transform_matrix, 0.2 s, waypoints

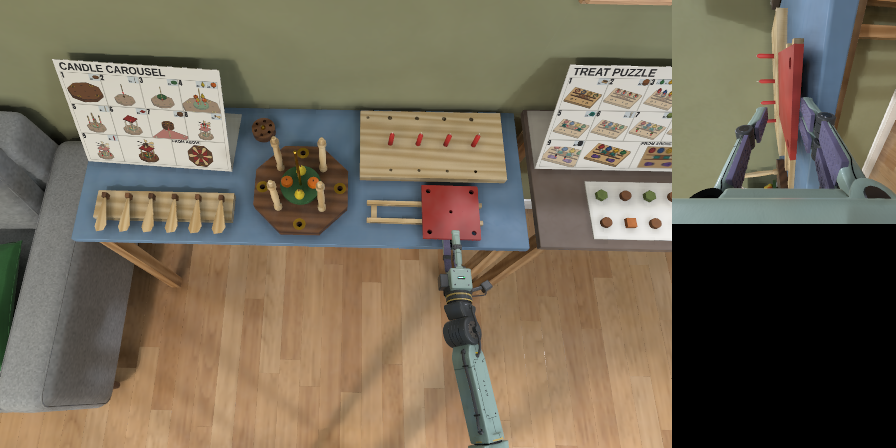R 782 -300 35, 99 -1 -15, -15 0 -99, 42. Base. Camera 401 3 1236, 33 1 -94, 2 -100 0
matrix: -0.009 -0.147 0.989 0.782 -1.000 0.001 -0.009 -0.300 0.001 -0.989 -0.147 0.035; gripper: 0.042
base: 0.000 0.000 0.000

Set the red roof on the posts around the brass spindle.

matrix: -0.011 -0.147 0.989 0.794 -1.000 0.001 -0.011 -0.300 0.001 -0.989 -0.147 0.034
